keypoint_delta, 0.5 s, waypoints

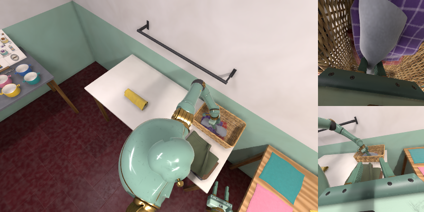R 401 944 59, 41 21 89, 91 -1 -42, 48. L 555 1224 540, 31 92 -26, 64 0 77, 18. Base. Camera 1288, 5 86 51, 100 -6 0

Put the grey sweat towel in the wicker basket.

R500500500 L498512497488501486499499499 B500500500
